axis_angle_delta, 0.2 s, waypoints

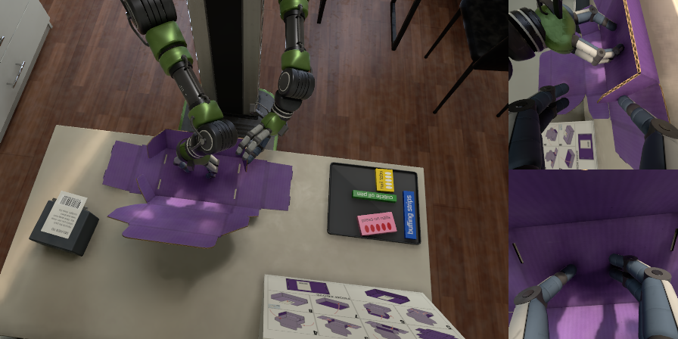R 472 3 19, 0 0 -100, 0 100 0, 46, tips 0 -33 145, 12 30 146, -12 30 146. L 440 141 89, 79 -54 -30, -24 17 -95, 71, tips 0 45 146, 12 -43 147, -12 -43 147. Base. Camera 879 194 1034, -39 -3 -92, -12 99 2

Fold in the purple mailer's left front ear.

right position: -0.1 -0.1 -1.0; rotation: 0.68 0.72 -0.11 0.3; gripper: 4.9; thumb: 0.0 0.0 0.0; index: 0.0 0.3 0.1; middle: 0.0 0.2 0.1
left position: 0.1 -3.3 0.3; rotation: -0.16 -0.19 -0.97 16.0; gripper: 7.0; thumb: 0.0 -0.1 0.0; index: 0.0 0.0 0.0; middle: 0.0 0.0 0.0
base: 0.0 0.0 0.0
